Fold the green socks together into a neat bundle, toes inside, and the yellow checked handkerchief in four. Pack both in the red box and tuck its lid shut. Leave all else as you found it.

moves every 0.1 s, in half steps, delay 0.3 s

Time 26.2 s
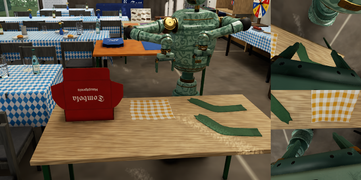C523 R552646672499600500404499471110e491584709 L623646700500600500596500528110e692567700

hold
E508502
E529507
E559514
E593521
E622528
E644533
E656536
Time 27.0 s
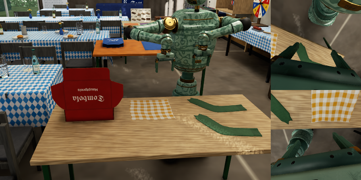C523 R552646672499600500404499471110e491584709 L623646700500600500596500528110e692567700

E657536
E646534
E626529
E596522
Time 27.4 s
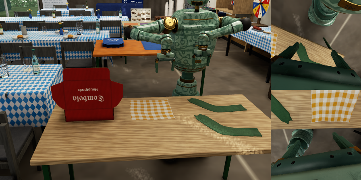C523 R552646672499600500404499471110e491584709 L623646700500600500596500528110e692567700

E561514
hold
hold
hold
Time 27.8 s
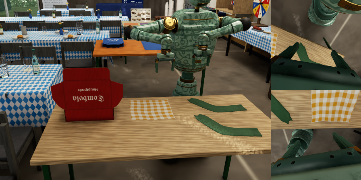C523 R552646672499600500404499471110e491584709 L623646700500600500596500528110e692567700

hold
hold
hold
hold
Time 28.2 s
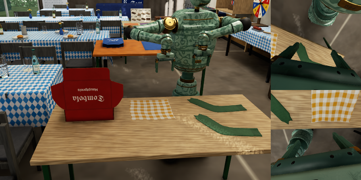C523 R552646672499600500404499471110e491584709 L623646700500600500596500528110e692567700

B502499498
B506496495
R500500500 L500500500 B511493490
B516490486
B521487482
B525484479
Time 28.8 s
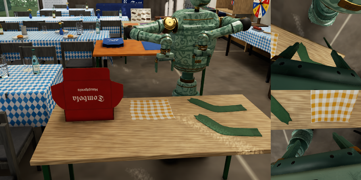C523 R550646671499600500404499472110e489584708 L621646698500600499596500526110e690567696

B527482477
B528481475
B529481474
B530481474
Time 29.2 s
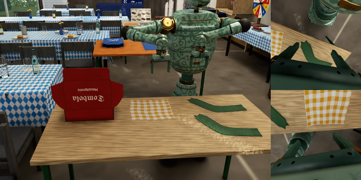C523 R539646662499600500402499479110e483584705 L612646685500600500598500520110e682567681

B529482476
B526484478
B523485480
B519487483
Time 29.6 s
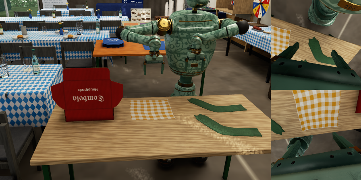C523 R529646655499600500401499485110e474584701 L603646673500600500599500513110e671567662

B515490487
B510494492
B505497496
hold
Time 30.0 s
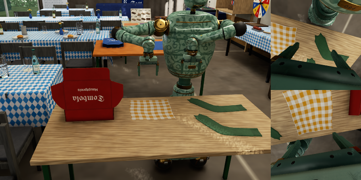C523 R520646650500600500400500490110e468584699 L595647664500600500600500508110e662567650

hold
hold
hold
hold
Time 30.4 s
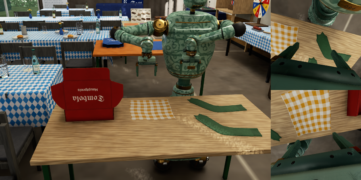C523 R519646650499600500400499491110e467584698 L594646663500600500600500508110e661567648

R500506500 L500506500e494496500
R500518500e501518498 L499518502e490492499
R500534500e499530498 L500534500e486498498
R500548500e499538496 L501550498502500501500e489522493
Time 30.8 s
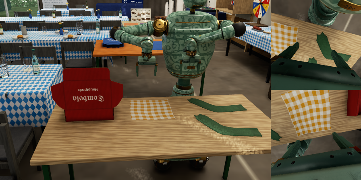C523 R519647650499600500400499491110e467585698 L594647663500600500600500508110e661567648

R500558500e499542496 L501564498504500501500e495552486
R500556500502500501500e499540496 L501566498506500502500e500564484
R501546502e499534496 L501554498e502556486
R501534502e499526498 L501542498504500499500e501546488
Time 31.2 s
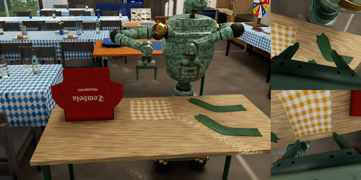C523 R519658649499600501400499491110e467592698 L594659663499600501600500508110e659572647

R499532502e499522498 L500538500e501542488
R500530500e499522498 L500538500504500501500e501542488
R500534500e499524498 L501542498504500501500e504544486
R500538500e499524498 L501546498504500501500e502550486
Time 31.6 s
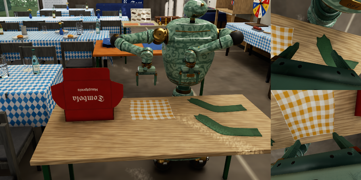C523 R519665650499600501400499491110e466598697 L594668662500600504600500508110e659583644

R500534500e499518498 L501542498e502546486
R499528502498500499500e499512498 L501534498502500501500e501540488
R501518502e501502498 L502524501502500499500e501532488
hold
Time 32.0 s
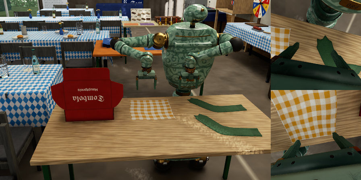C523 R519672649499600501400499491110e466603696 L594677662499600507600501508110e659592642

hold
hold
hold
hold
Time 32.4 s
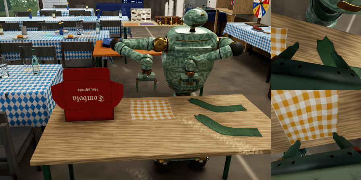C523 R519674650499600500400499491110e466603696 L594679662500600508600500508110e659596640

R535506484497474495460 L532504465494500500460
R570510471495450488460 L565506432485500500460
R589512461493438486460 L583508414482500499460
R589512459493436486475 L585510415482502499473
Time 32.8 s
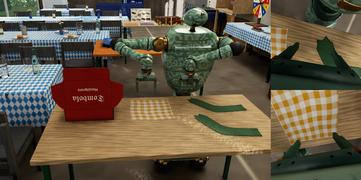C523 R521675649501600500401501485093e466607694 L596680659500600506600500507102e661596640

R586512463492436483500 L582508416482502499500
R586512465492436483500 L580508418482500497500
R586512465491436485500 L582508416480500497500
R586512463493438486500 L580508416480500499500
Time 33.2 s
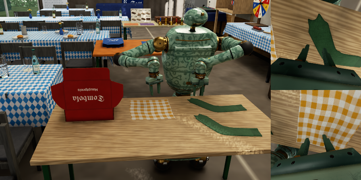C523 R539678640513599498419509442045e474633683 L613682641499600493600501506045e679596642

R588510465493438486500 L582508416482500499500
R585510467491438485500e575558450 L582506418482500497500
R585510467492436483500e578554454 L580506418480502497500
R583512466494438484500e582544457 L580506418480502499500
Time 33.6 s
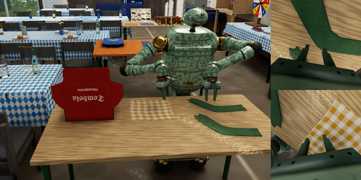C523 R559681632524597503460513409045e487647671 L632684621500598479600501506045e694597646

R583510466491438485500e584534458 L582506416482500499500
R585510469491438485500e587530461 L582506416482500499500
R583512468492436483500e591524462 L580506418480500499500
R581512468492436483500e594518465 L580504416480500499500
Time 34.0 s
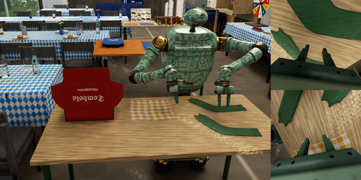C523 R575683625531595510500511401045e504656661 L647685606501595467600501505045e706601652

R581512468491438485500e597510468 L580506418480500499500
R576510470493444486500e593502471 L574504422482502499500
R548506482494464490500e560500483 L548502453488502499500
L517498482
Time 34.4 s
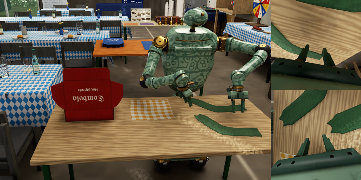C523 R592685618534592521546504411045e524659653 L664686588502589455600501505045e712605656

R496500499498500499500 L496496499
hold
hold
R507508483500504500500 L499508473500504500500
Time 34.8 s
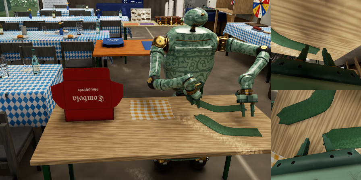C523 R598686616534591525560500420045e532659651 L670687582502587450600500504045e714607657

R513514468500508500500 L500514446500508500500
R515520460500510500500 L499520432500510500500
R517520461500510500500 L501520432499512502500
R517518461498510499500 L501516434499512502500
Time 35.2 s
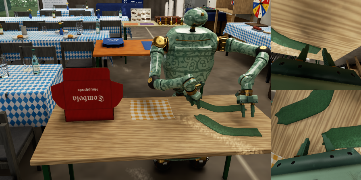C523 R599688612535591524557500418045e535659650 L670688576500587450600500501045e711609655

R517518461498510499500 L501518434498512499500
R514522464500510500500 L500520438498510499500
R512526472500508500500 L499524448498508499500
R507528483e523504506 L499528471
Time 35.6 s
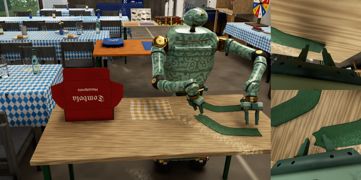C523 R603693603537590522551500414045e542658649 L670693561496587451600500492045e701615649

R502528494 L498528491
R499518502 L500516500
R499510502
hold
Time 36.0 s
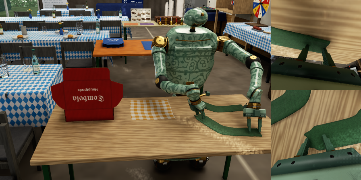C523 R604697599538590521548500413045e547658649 L670697555495587450599500489045e693622647

hold
R503508497501500502490 L493514502502500501490
R504508491501500502490 L487514503504500501490
R507508487501500502490 L485514502504500501490
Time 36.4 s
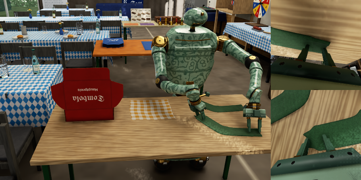C523 R604697599538590520548499412045e547658649 L670697555495586450599500489045e693622647

R508508486499500502490 L481514503501500502490
R507508487500500500490 L481514503501502502490
R505508489502502501490 L482514504502502501490
R502508492502500501490 L484514504504500501490
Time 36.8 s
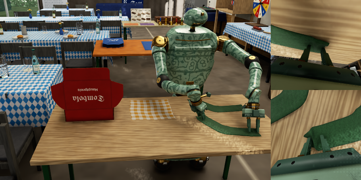C523 R606697597537591520549499413021e549656647 L667697556495586449599500490025e692622646

R501508496499500502493 L489514503504500501490
R501508498499500502495 L495514503501500502492
L497514503502500501494
hold
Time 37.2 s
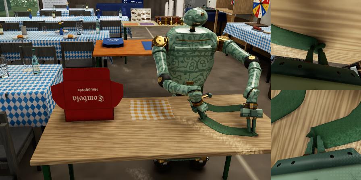C523 R607697595538590520548499412005e550655646 L665697556495586450599500489011e691622646

hold
L499514502
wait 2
R498472508 L499478512e520472503
R496434515 L498440522e540444506
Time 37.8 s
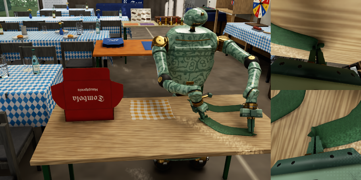C523 R607697595537591520548499412004e551655646 L665697556495586450599500489004e691622646

R495406519 L499408527e548430513
R493404525 L499404535e547434519
R493412535502496501500 L500412548504496501500e546434522
R490422547502492501500 L499424566508494502500
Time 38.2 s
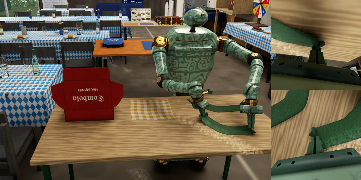C523 R606687598537591520548499412004e547654645 L665687559495587450599500489004e698613647

R485442564500488500500 L499444591512490501500
R483462580500484500500 L498464609516486500500
R483480589502482501500 L497480619518482501500
R482486590504482499500e455506513 L498488624518482501500e534458536
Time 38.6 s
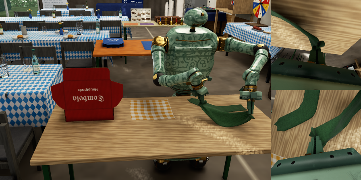C523 R604671607536591521552499415004e538650642 L665672572496588454600501493004e708600653

R482488592504482499500e459508514 L498490626519482499500
R481490586502482501500e464504511 L498490617519482499500
R487494559 L498494578
R494498523502494501500 L500498531506496500500
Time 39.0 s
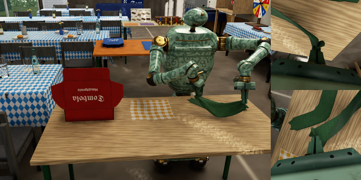C523 R601667625534591525562499421004e528651645 L665669596501593464600501506004e716592661

R498500506 L500500506
hold
hold
hold
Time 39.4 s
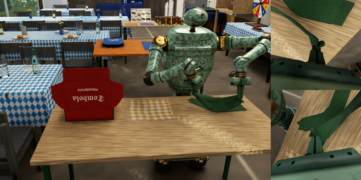C523 R599667632532591528566500425004e525651645 L665668606503595469599500511004e718590664

hold
hold
hold
hold
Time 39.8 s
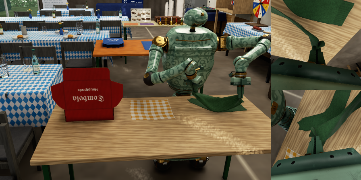C523 R599667632532591528566500425004e525651645 L665668606503595469599500511004e718590664

hold
hold
hold
hold
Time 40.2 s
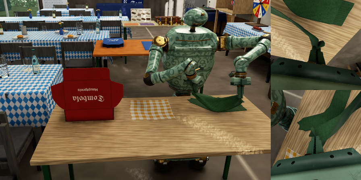C523 R599667632532591528566500425004e525651645 L665668606503595469599500511004e718590664

hold
hold
R508528517 L506528518
R514556535 L513554537
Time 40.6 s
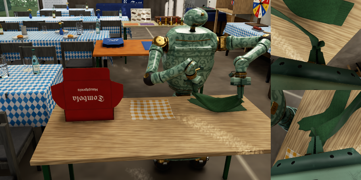C523 R599667632532591528566500425004e525651645 L665668606503595469599500511004e718590663

R520564551 L520564551
R522556558e516554548 L522556558
R522550559e518552548 L522550559
R520546557e516546548 L522548559e533546533
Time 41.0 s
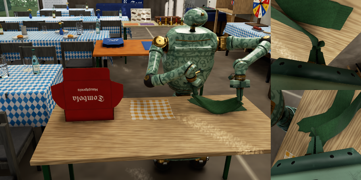C523 R602676638532591528566500425004e527658651 L667677612503595469599500511004e721594665

R519546553 L521546555e530548535
R520544549 L518542548e521538528
R514542541 L515542539e515530521
R511540530 L511542530e512534518
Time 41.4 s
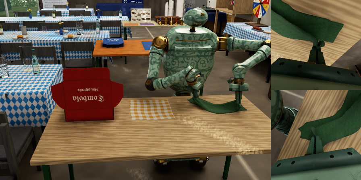C523 R607687651532591528566500425004e530668661 L672688625503595469599501511004e728603672

R506540516 L508540519e505538512
R502536509 L504534509e501530504
R501522504 L501522504e498518499
R499508502
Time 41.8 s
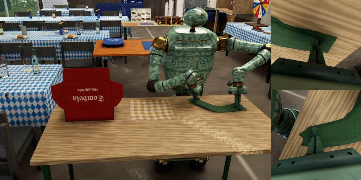C523 R609695656532591528566500425004e533674670 L674696630503595469599501511004e730610676

hold
hold
hold
hold
R495506505499500502540 L508512502502498501540
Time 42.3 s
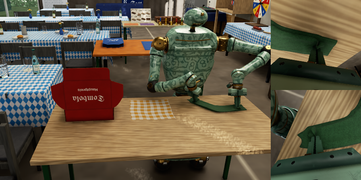C523 R609697656532590528566499425004e533676672 L674697631503595469599501511004e730611676

R491508512499500502540 L515514504502498501540
R486508515499500502540 L522512504502500501534
R486508515 L520512503
R486506513502500501500 L518512503502500499500
R491500510 L515504504
R497470505 L510472503
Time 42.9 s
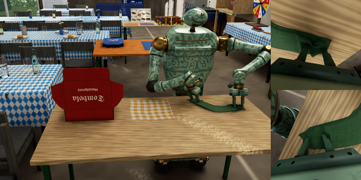C523 R607697659532591527566499425047e530676674 L677697631502595469599501511046e732611680

R494438498e490466446 L496438499502502499500
R473428487499506504500e472454441 L462428496507514498500
R448442476498514506500 L426446497515526498500
R425470464498520508500 L400474494519534497500
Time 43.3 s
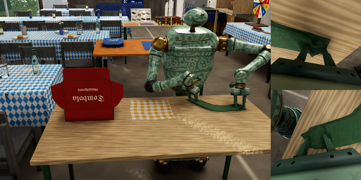C523 R606693660532591528566500425048e528673669 L679694631503595470599501511047e734608682

R410490456497524510500e420470504 L388494493522538495500
R405500454497526510500e422476521 L386502495522542495500
R404502456496526509500e424476528 L386502495523542498500
R404504456495526511500e428474531 L386502495523540498500
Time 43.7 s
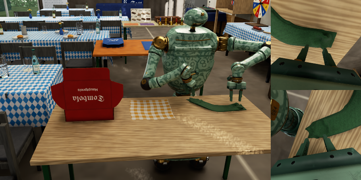C523 R594684654531592523557501418048e515665664 L663685630500598480600499492047e723603666

R404504456495526511500e436472533 L395504497521538497500
R402504456495526511500e439472534 L432502499513524499500
R402504456495526511500e446472533 L475500500
R404502456497526512500e452474533
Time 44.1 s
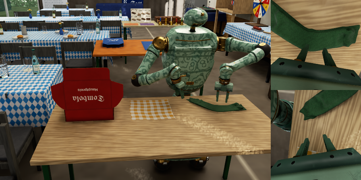C523 R571684643527595513538502408048e499660670 L637686629500600498592500460047e702603649

R404502456497526512500
R402504457495526511500 L500500500500500500500
R409504459496524509500
R443500475497516505500e483490516
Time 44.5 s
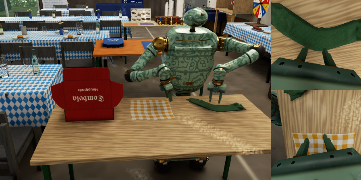C523 R553684635522597507522502403048e489654677 L634686629499600500590501456047e699603648

R478500490499506504500
hold
hold
hold
